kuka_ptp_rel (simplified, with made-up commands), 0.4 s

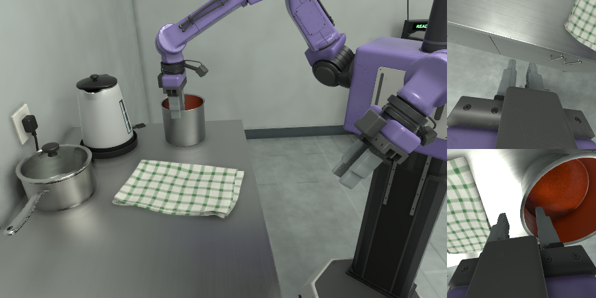R joints 157 19 -40 92 20 -70 31, 412 -566 1040, -1 0 -100, -82 -58 1, 45. L joints 122 36 77 108 -64 -67 52, 525 11 1120, 44 -38 -81, -65 -76 0, 20. Torso joints 742. Camera 1044 199 1478, -63 -58 -51, -67 74 -2

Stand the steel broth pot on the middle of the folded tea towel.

R: PTP_REL {A1 -2.61, A2 1.68, A3 0.71, A4 1.04, A5 -1.11, A6 4.82, A7 -1.87}
L: PTP_REL {A1 -0.02, A2 -0.10, A3 -0.01, A4 -0.09, A5 0.00, A6 0.00, A7 0.01}
